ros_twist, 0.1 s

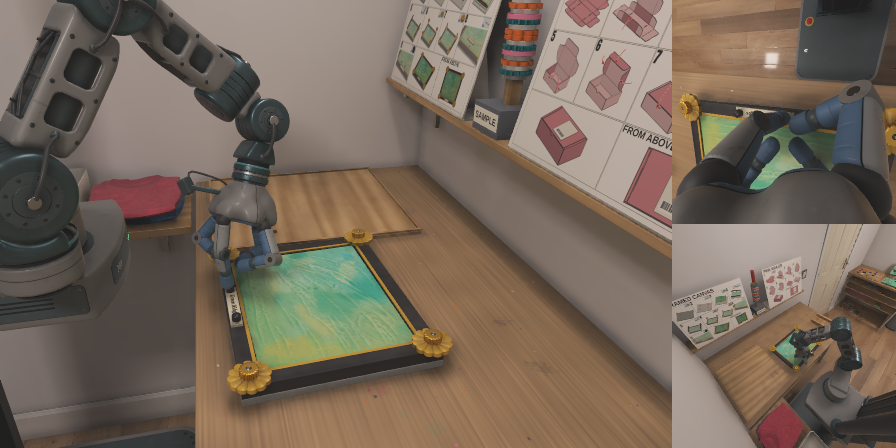R 349 -82 60, -29 -32 -90, 62 66 -44, 4, tips 0 -2 158, 21 0 124, 0 21 124, -20 0 124. Base. Camera 342 -844 520, 21 87 -44, 97 -23 1

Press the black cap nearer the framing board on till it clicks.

twist: {linear: {x: 0.003, y: -0.010, z: 0.120}, angular: {x: 0.00, y: 0.00, z: 0.00}}
gripper: {position: 0.000}
thumb: {thumb_x: 0.000, thumb_y: 0.000, thumb_z: 0.000}
index: {index_x: 0.000, index_y: 0.000, index_z: 0.000}
middle: {middle_x: 0.000, middle_y: 0.000, middle_z: 0.000}
ring: {ring_x: 0.000, ring_y: 0.000, ring_z: 0.000}
cmd_vel: {linear: {x: 0.000, y: 0.000}, angular: {z: 0.00}}
